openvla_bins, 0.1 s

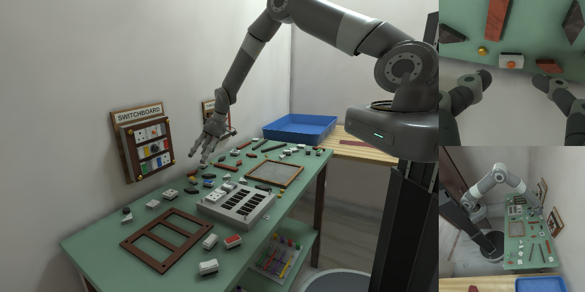R -51 25 1089, -28 86 43, -41 29 -86, 52, tips 0 -39 176, 30 124 157, 0 37 178, -30 125 157. Base. Camera 1291, -8 -94 -33

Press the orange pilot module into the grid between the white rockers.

128 130 129 128 128 128 88 128 128 128 128 128 128 128 128 128 128 128 128 128 128 128
